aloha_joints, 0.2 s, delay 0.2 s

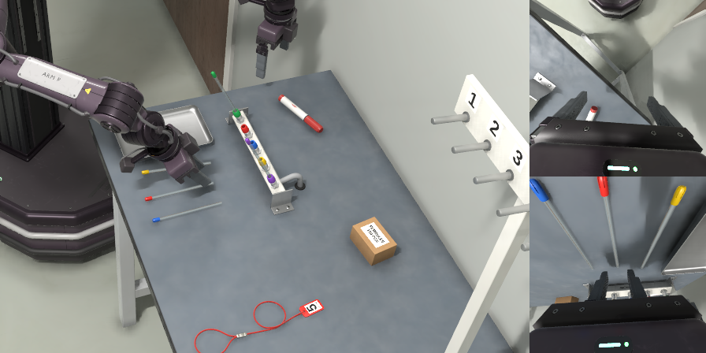R joints 58 52 -51 66 -67 3 44, 643 -316 44, 38 45 -81, -76 65 0, 34. L joints 42 -15 -1 68 -27 -113 36, 610 68 63, 0 0 -100, 0 100 0, 110. Torso joints 663. Camera 1219 -1392 1409, -25 62 -74, 88 46 9
[0.735, -0.261, -0.020, 1.188, -0.469, -1.980, 0.627, 1.00, 1.014, 0.905, -0.887, 1.145, -1.177, 0.047, 0.763, 0.31, 0.663]

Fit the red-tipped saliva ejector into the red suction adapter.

[0.735, -0.261, -0.020, 1.186, -0.469, -1.979, 0.627, 1.00, 1.018, 0.882, -0.910, 1.097, -1.173, 0.054, 0.712, 0.19, 0.662]
